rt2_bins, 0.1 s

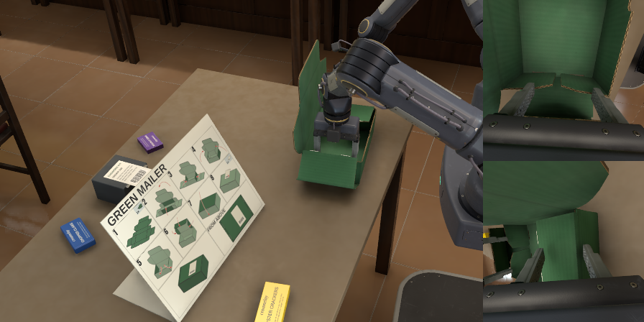R 479 -266 107, 26 58 -78, 0 -80 -60, 59. L 451 -30 93, -1 0 -100, -100 1 1, 88. Base. Camera 229 1168 1093, 30 -71 -64, -94 -32 -8

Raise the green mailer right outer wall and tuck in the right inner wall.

0 128 128 125 114 129 128 134 128 128 128 128 128 128 50 128 128 128
